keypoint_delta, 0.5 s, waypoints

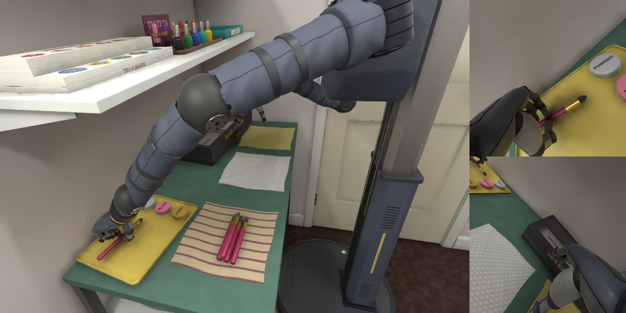R 47 408 982, 0 100 0, -100 0 9, 96, tips 15 -12 123, 21 106 124, 4 106 125, -13 107 122, -28 104 102. L -358 547 506, -3 100 1, 93 4 -37, 1, tips 18 -34 106, 18 -57 108, 6 -45 65, -10 -41 58, -22 -41 53. Base. Camera 1021, -3 50 87, 100 6 0

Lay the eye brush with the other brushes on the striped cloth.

R500500500t500500500i500500500r500500500 L500488500495501501504501498t500496498i501505498m500500500r500499499l501500500 B500500500
